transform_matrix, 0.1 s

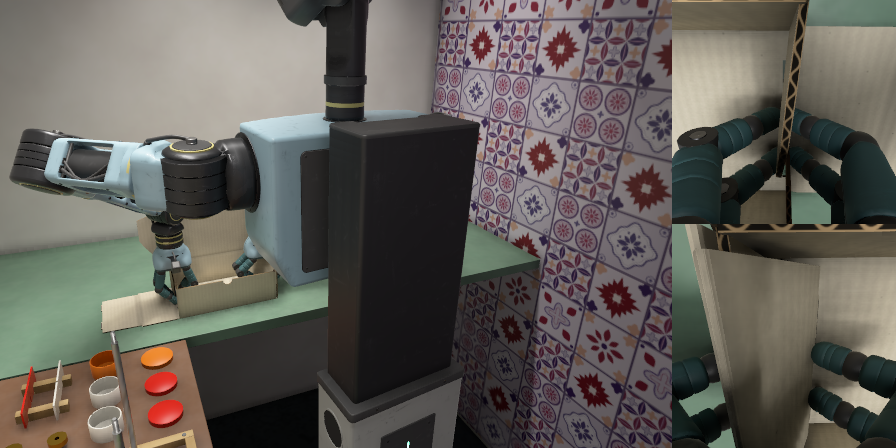R 425 13 9, 0 0 -100, 9 100 0, 32, tips 19 -24 109, 19 25 110, -19 24 110, -19 -24 109. L 446 221 18, 0 0 -100, 9 100 0, 0, tips 18 5 128, 19 -9 127, -19 -4 129, -19 10 131. Base. Camera -605 391 607, 81 -46 -37, -49 -87 1
right matrix: -0.996 0.093 0.001 0.425 0.093 0.996 0.003 0.013 -0.001 0.003 -1.000 0.009; gripper: 0.032; thumb: 0.019 -0.024 0.109; index: 0.019 0.025 0.110; middle: -0.019 0.024 0.110; ring: -0.019 -0.024 0.109
left matrix: -0.996 0.091 0.000 0.446 0.091 0.996 -0.001 0.221 0.000 -0.001 -1.000 0.018; gripper: 0.000; thumb: 0.018 0.005 0.128; index: 0.019 -0.009 0.127; middle: -0.019 -0.004 0.129; ring: -0.019 0.010 0.131
base: 0.000 0.000 0.000

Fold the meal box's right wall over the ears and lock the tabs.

right matrix: -0.996 0.094 0.003 0.425 0.094 0.996 0.004 0.013 -0.002 0.004 -1.000 0.006; index: 0.019 0.024 0.109
left matrix: -0.996 0.092 -0.002 0.446 0.092 0.996 -0.002 0.222 0.002 -0.002 -1.000 0.016; thumb: 0.017 -0.003 0.124; index: 0.019 0.007 0.119; middle: -0.019 0.011 0.122; ring: -0.019 -0.009 0.122
